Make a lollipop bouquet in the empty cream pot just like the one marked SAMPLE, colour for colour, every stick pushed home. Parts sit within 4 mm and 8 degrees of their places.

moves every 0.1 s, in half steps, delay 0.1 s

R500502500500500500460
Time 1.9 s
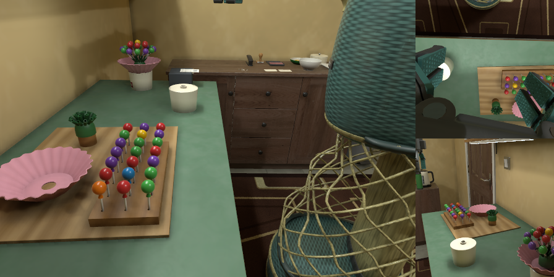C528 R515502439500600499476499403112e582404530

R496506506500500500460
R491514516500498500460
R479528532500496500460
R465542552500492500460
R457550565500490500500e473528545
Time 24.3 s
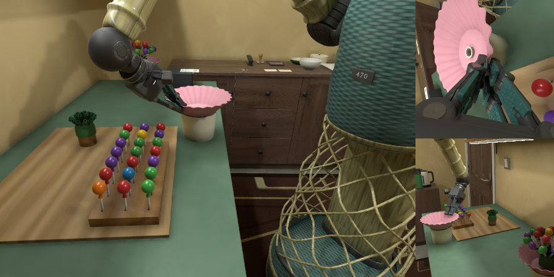C528 R480564420550570551451572450011e505440455

hold
hold
R499500498
R494492494
R487482486
R477470476
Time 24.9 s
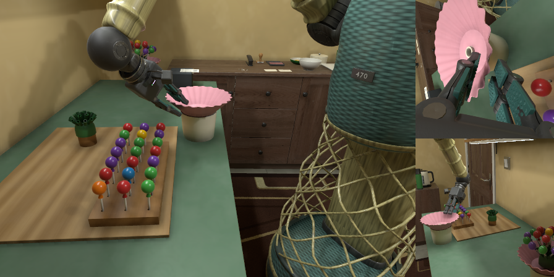C528 R479563419550570551451572450026e506440454

R469460466500500500540
R460458457497492497540e501504485
R453462448494482494540e495514480
R454480450491474492540e493520479
R461498459489468493522e493522479
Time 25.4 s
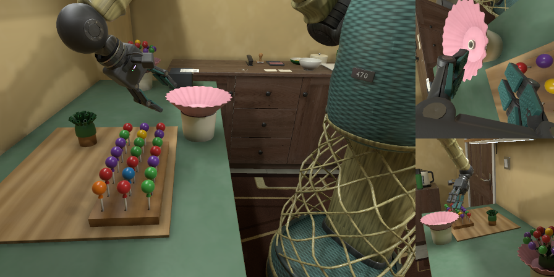C528 R469552408547570553458571443072e505443449

R469508466489466493500e494520483
R475514470489466493500e494520487
R476518474487466492500
R476520479487468492500
R476516481487468494500
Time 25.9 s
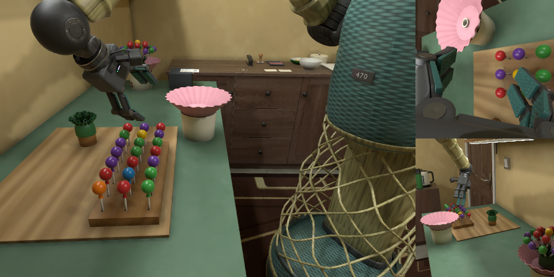C528 R460555400535574558484566426090e502449446

R476516481489466493500
R477516482489466493500
R476514485487468494500
R475512489487468492500e491504516
R476510491487468492500e489504518
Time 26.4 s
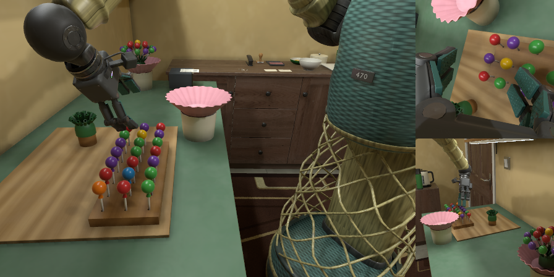C528 R454558395522578558512557419090e500453446

R475512494487468494500e493500517
R477510493489466493500e495498516
R477508495489466493500e493498522
R476508498487468492500
R475508500487468492500
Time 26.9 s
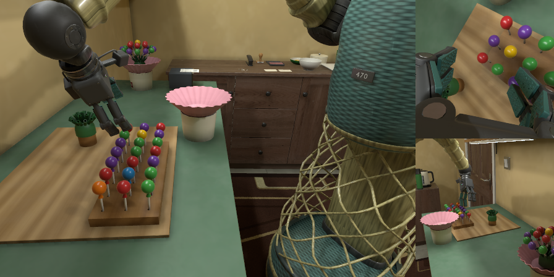C528 R447560394510584554542545421090e497454450

R475506502487468494500
R476504504487468494500
R477502506487466494500
R475504508489466491500e489498542
R475502508489468491500e488502544
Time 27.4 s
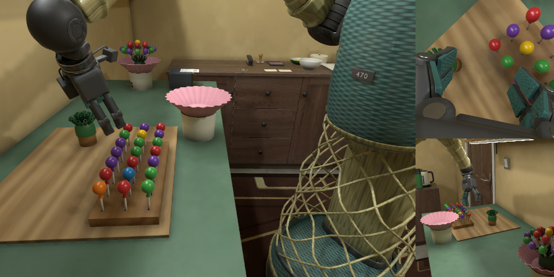C528 R439561395500590544570531436090e494454459

R474502511487468492500e488500546
R474500511487468494500e491498547
R475500515487468494500
R475500515487468492500
R474498517489468491500
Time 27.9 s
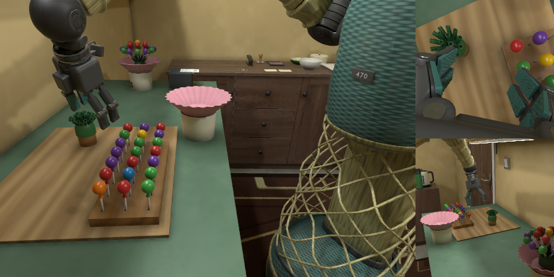C528 R433561398495594534587520455090e491456471

R475498519489468493500
R477498520487468494500
R475496521487468492500e490512563
R474494524487468492500e490514563
R475496525489468491500e491516560
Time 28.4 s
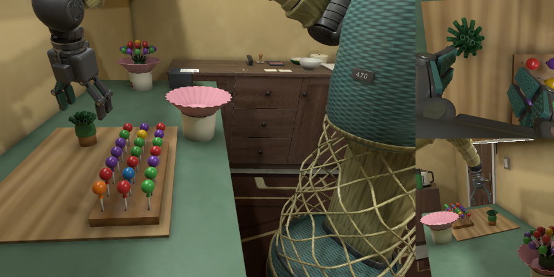C528 R426559403494598521598510483090e488459486

R476494527489468493500
R476494527487468494500
R476492529487468492500
R477494531489468491500
R475500532489468491500
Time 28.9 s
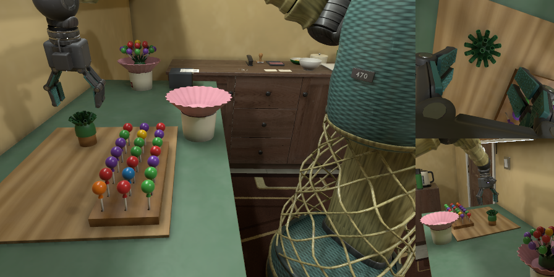C528 R419557411497600508599502513090e486464500

R478508529489470493500
R485518518492480496500
R494528508495492498500e494518515
R500522500e496512508
R500508500500500500500e499504504
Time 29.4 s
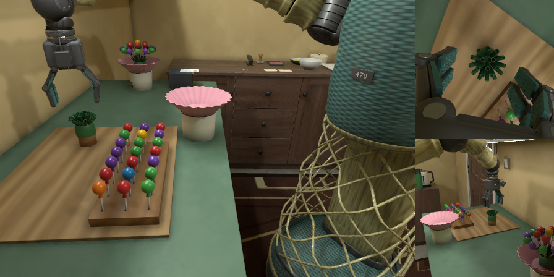C528 R414561416501600500595499531090e484470507

hold
hold
R508516497
R512530498500498500500
R510540499
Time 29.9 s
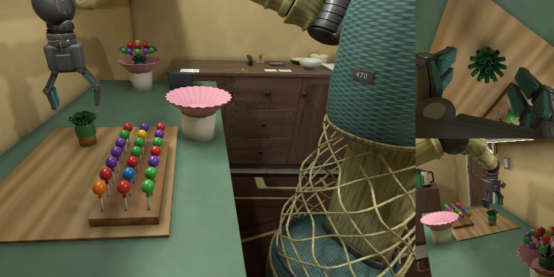C528 R415563416501600500595499532090e484471507

R508544497
R506540498
R502530499
R501516502
hold
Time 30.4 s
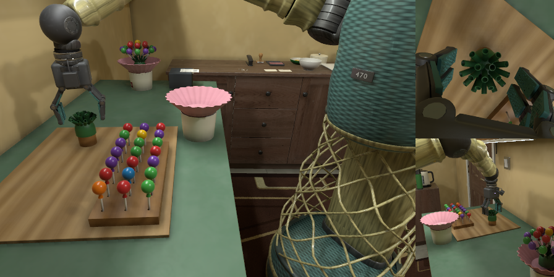C528 R416573416501600500595499532090e483474506

R502502499
R501502497501500502465
hold
hold
hold
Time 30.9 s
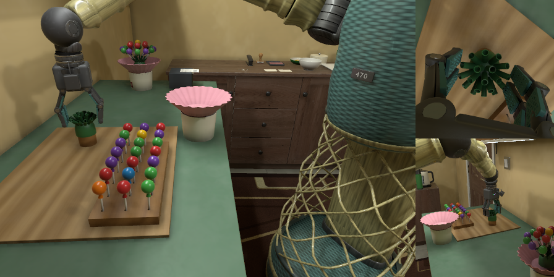C528 R416573416500600500595500532071e483474506

hold
hold
R500494500
R500480500e503494508
R502460499
R502444499
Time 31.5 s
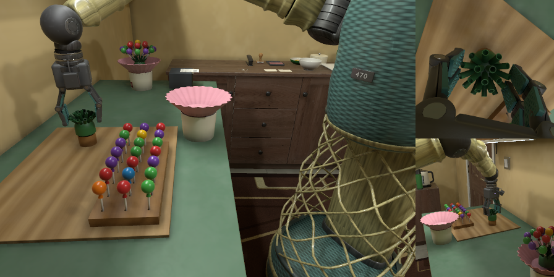C528 R416570416500600500595500532071e484473507

R515434499500502500500
R534434501500506500500e518462523
R560442503500510500500e524456534
R584454503501512497500e528454539
R599462504501514497500e529456543
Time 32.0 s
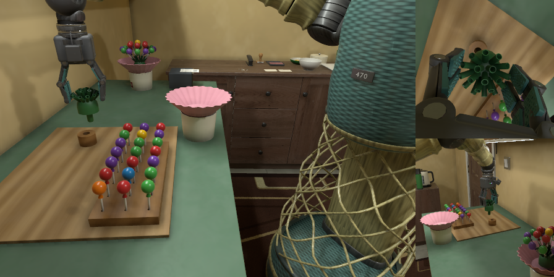C528 R426554417499600500596501527071e489462514

R603466505502516499500e531456542
R603466505500518500500e533458540
R605466504499518498500
R605466504501516497500
R605466504501516497500e533462529
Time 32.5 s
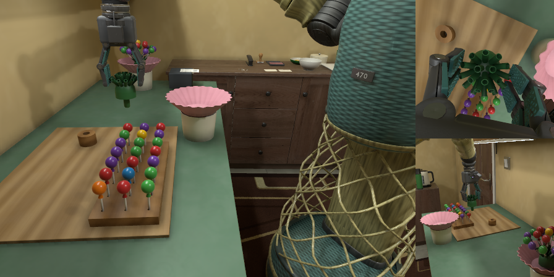C528 R456543418499600500599501510071e498451525

R604466502501516497500e532466533
R603464505499516498500
R601468506499518498500
R604472507501518497500e535466522
R591490511501514497500
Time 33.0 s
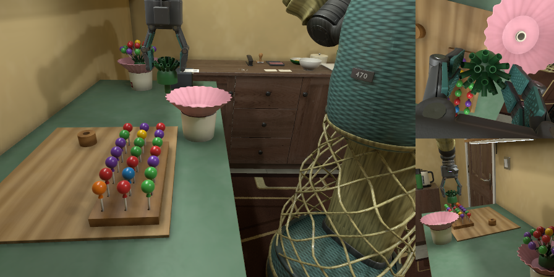C528 R482535420499600500600501496071e507441532

R567520524499510498500
R541538526499506498500
R520540521
R508528512
hold
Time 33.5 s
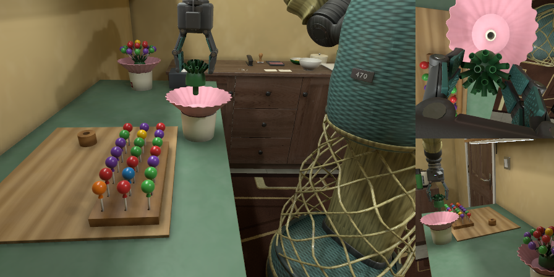C528 R495540425500600500599500489071e509442536

hold
hold
hold
hold
R501506508e500506513
R503510520e504510524
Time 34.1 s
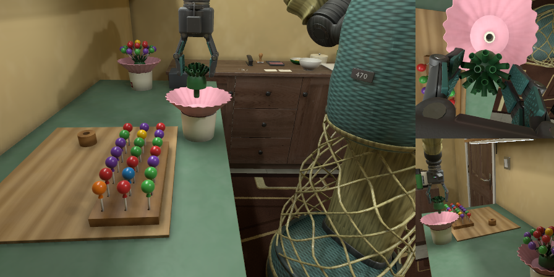C528 R495541426500600500599500489071e509442537

R504518537e508514537
R505524547503500501500e509520545
R506532536e505518532
R503538520
R503536508
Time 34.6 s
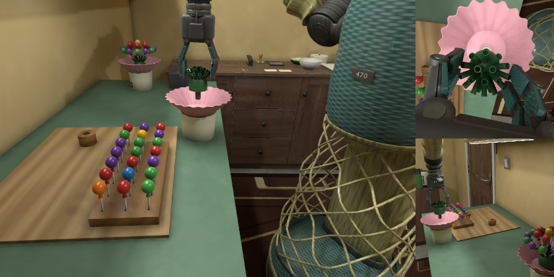C528 R496547435500600501599500489071e509447545

R503526501
R502514499
hold
hold
hold
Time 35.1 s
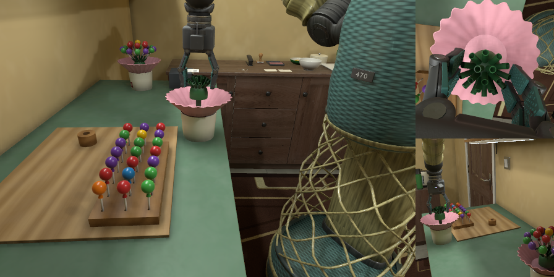C528 R496552436500600501599500489071e509448544

R500504500
R500510500
R499512498
R499512498
R502512499
R500514500
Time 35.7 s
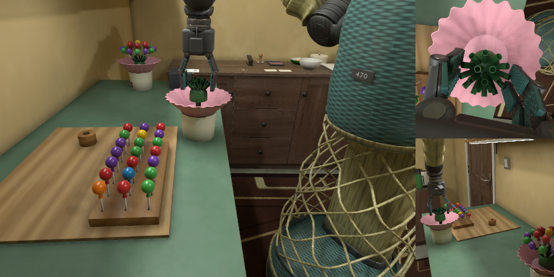C528 R496554436500600501599500489071e508448543

R499514498
R499512498
R499512498
R500514500
R500514500e498508507
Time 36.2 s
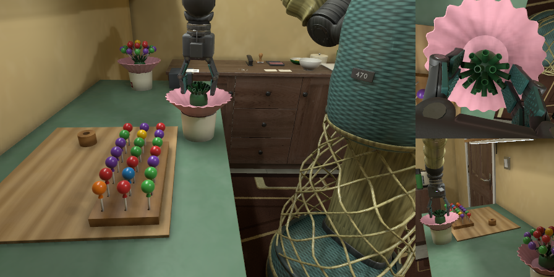C528 R496557436500600502599500489071e507449542

R499514498
R499512498
R499510498
R499510498
R499510498
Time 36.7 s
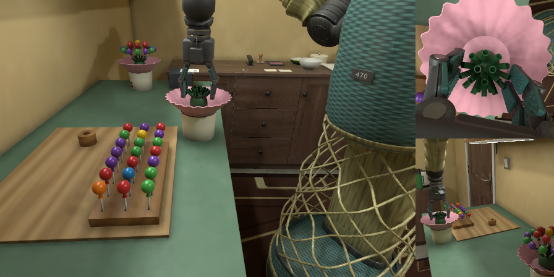C528 R496560436500600501599500489071e505450542

R499508498
R499502498
hold
hold
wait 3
R499502498498500501517
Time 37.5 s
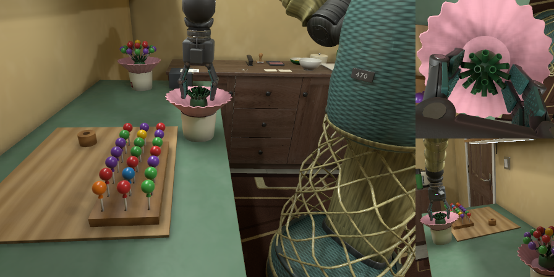C528 R496560436500600501599500489071e506450542

hold
hold
hold
R503494501
R503480501
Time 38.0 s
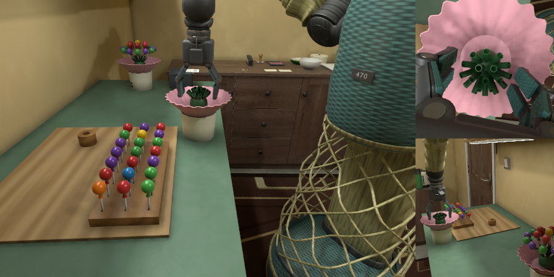C528 R496560436500600501599500489088e506450542

R499462498
R496446495e520482514
R487450481501498502460e512482498
R470474462499496503460e496484470
R450500441499494503460e479488444
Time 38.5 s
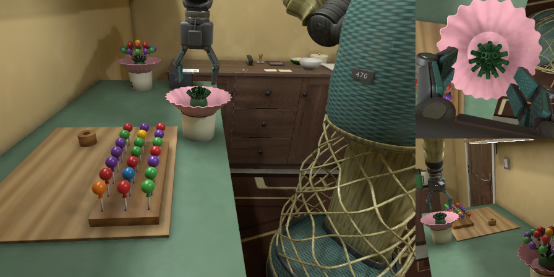C528 R493548432499600500600501491071e508447541

R436516425498490505460e468494424
R432526419498490505481e465500417
R432526418498490505500e465506417
R429526416496490506500e467512421
R429526416496490506500e469514422
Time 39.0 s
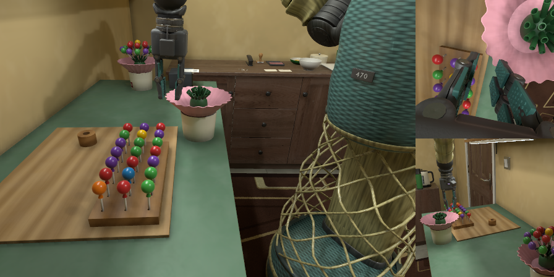C528 R474554411495600498600505499029e498448519

R434530423496490506500e473518427
R445534432496492506500e476522436
R461538454498494505500
R480538477
R494528494
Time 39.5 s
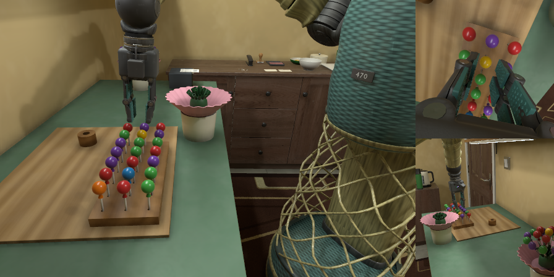C528 R461562396493600496600507506029e492454502

R502514499
R503504501498500501500
hold
R500502500
R500508500
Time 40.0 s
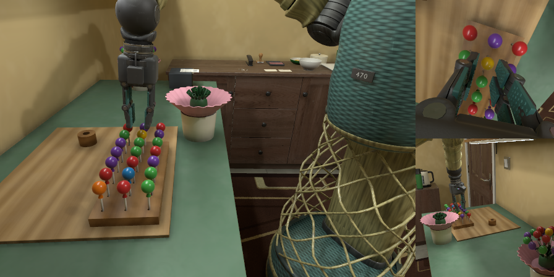C528 R461564396492600495600508506029e491454502

R502516499
R504522501
R504526501
R503524501
R500522500e496508501
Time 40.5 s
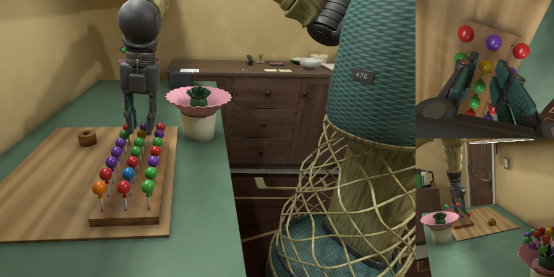C528 R462569396492600495600508506029e490456501

R499516498e496508501
hold
hold
R502500499500498500483
hold
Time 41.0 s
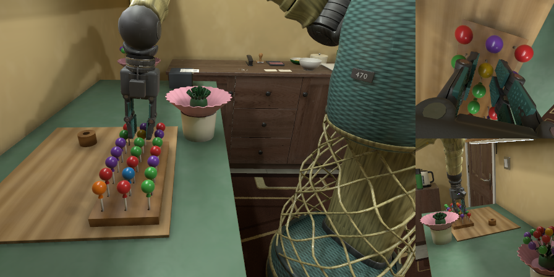C528 R462571396492600495599508506024e490457501

hold
hold
R502500499
R502490499
R503472501
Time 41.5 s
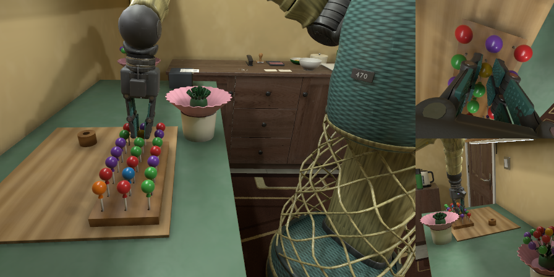C528 R462569396492600495599508506019e490457501

R503450503500502500504
R507430508e520470529
R518418521e526466546
R532416538502500499500e533460559
R545426552e536462568
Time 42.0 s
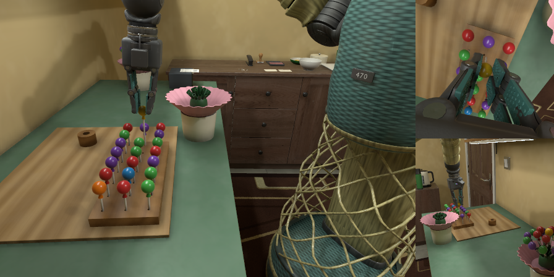C528 R466551401492600495599508506019e496448511

R555438564503500497500e539470578
R562450570e540478581
R562454572505500496500e541482583
R563454574e541486583
R563454574505500496500e543492583
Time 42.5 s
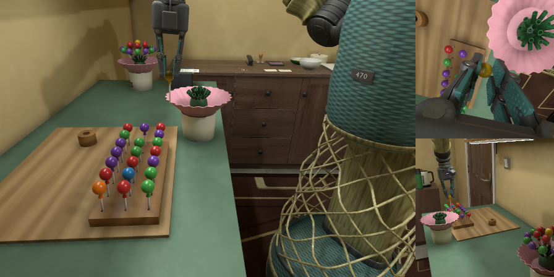C528 R482536419493600497600507506019e507443533

R562456572e544496580
R559462567505500496500e542502574
R545480552e530506557
R533504535503500497500
R517522518
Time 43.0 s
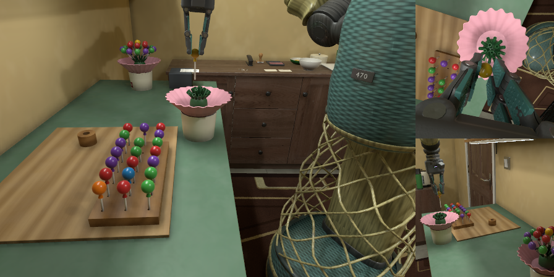C528 R495528435495600499600505506019e515445551

R506530504
R502522499
hold
hold
hold
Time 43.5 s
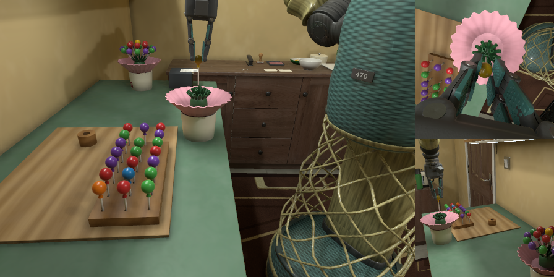C528 R496532436496600499600504506019e515446551

hold
R500504500
R501506502
R503508501
R504510499
R501512497
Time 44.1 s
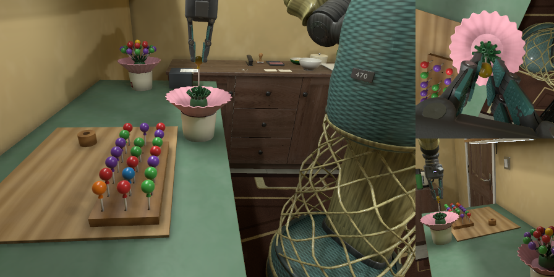C528 R496534436496600499600504506019e514446551

R499514498
R500514500
R500512500
R500512500
R502512499
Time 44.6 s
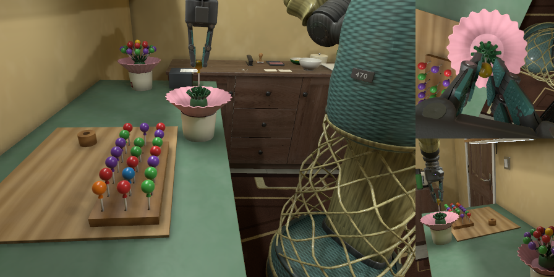C528 R496537436496600499600504506019e513446550

R502512499
R499512498
R499512498
R502510499e497506503
R502502499e503498501
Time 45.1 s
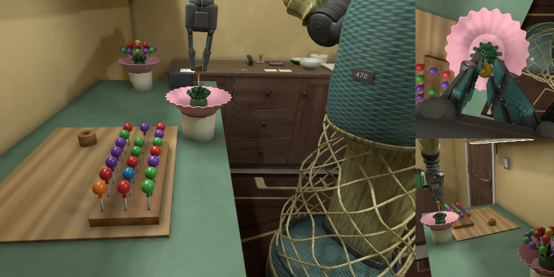C528 R496539436495600500600505506019e513447550

hold
hold
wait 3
R500502500500500500510
hold
hold
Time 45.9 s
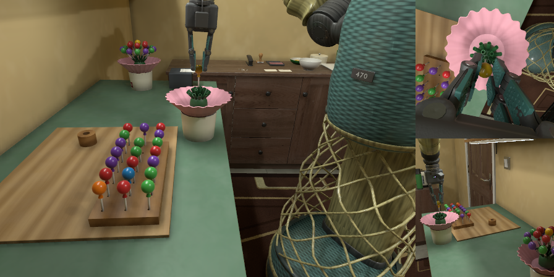C528 R496539436496600499600504506019e513447550

hold
hold
hold
hold
R502494499
R502482499
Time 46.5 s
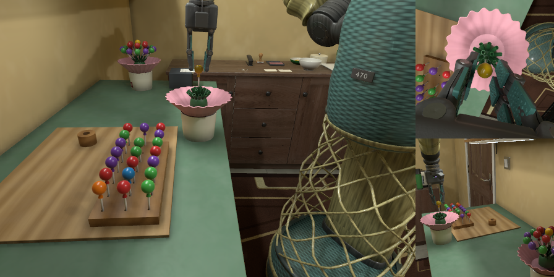C528 R496539436496600500600504506029e513447550

R499466496
R493454492
R479466482
R464492468498500501500e490490470
R446516453e475496451
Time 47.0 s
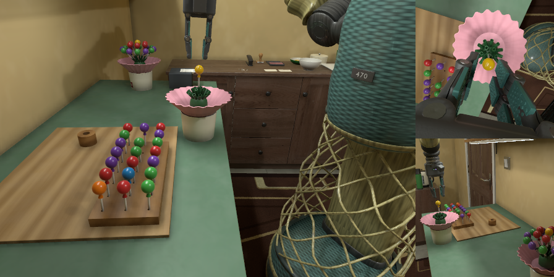C528 R492530432496600499600505506029e514443547

R434528442499500503500e466498438
R430534437497500503500
R430536437
R431542441497498503500
R434550444e464516436
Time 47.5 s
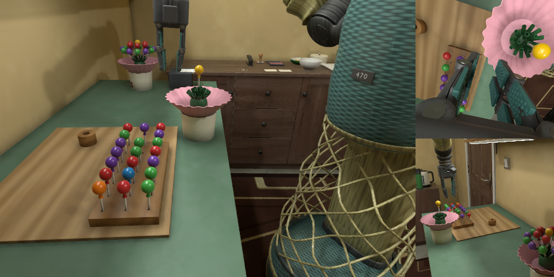C528 R475537418495600498600505506029e504444528

R443562452497500503500e464526445
R455576460e468528450
R469582472e471528459
R482580483e476526468
R490568491e483522482
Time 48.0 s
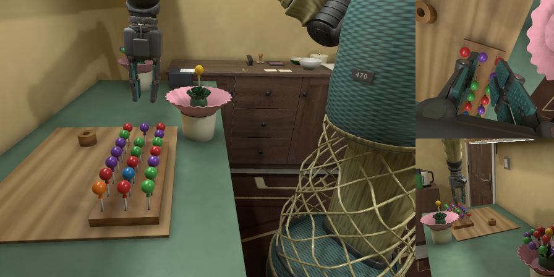C528 R462558407494600497600506506029e494452514

R497548497
R500526500
hold
hold
hold
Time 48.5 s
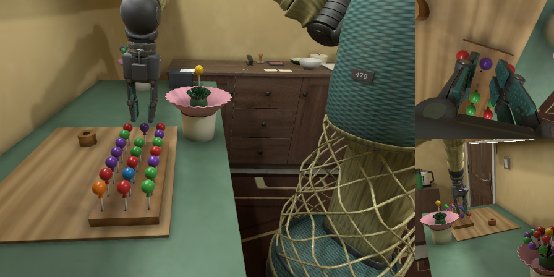C528 R461564406494600496600507506029e493454512

R500504500
R500510500
R502518499
R502524499
R500526500498500501500
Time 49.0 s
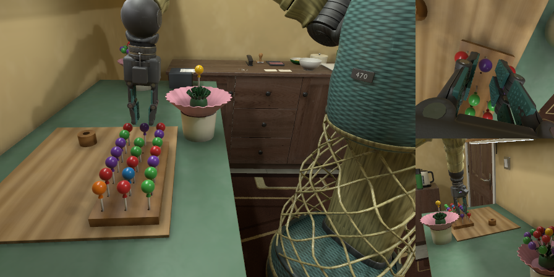C528 R461568406493600496600507506029e492455511

R500524500
R500518500
R501512497
hold
hold
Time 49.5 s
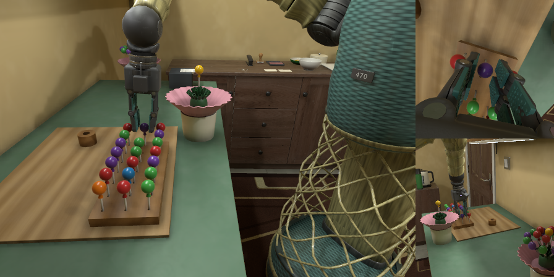C528 R461572406493600495600507506029e491457510

R501500502500500500483
hold
hold
hold
R502500499
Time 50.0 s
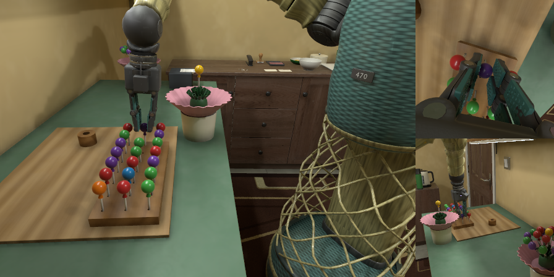C528 R461571406493600495600507506020e491457510

R502490499e503496508
R502474499e506490513
R503454501e514480516
R507436502503500501500e520470516
R518420502509500501500e527456504
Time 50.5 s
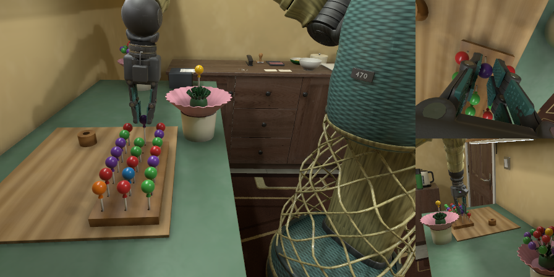C528 R462562407493600495600507506020e494453513

R530414500517498501500e532444487
R544422500526498502500e534436463
R554438498532498502500e535436442
R558456497535498503500e533440430
R558470497537496502500e530448422
